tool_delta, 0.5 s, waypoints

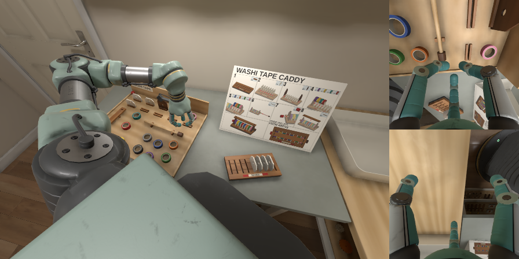R 536 443 -178, 0 100 0, -75 0 66, 142, tips 0 -82 147, 71 41 147, -71 41 147. L -52 504 441, 7 100 5, -6 -5 100, 23, tips 0 19 147, 17 -9 146, -17 -10 146. Base. Head 42 52. Camera 594, 0 78 62, 100 0 0

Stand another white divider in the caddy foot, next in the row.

R500500500500500500500 L676625491498502461499t500500500i499500500m500500501 B500500500 E499500
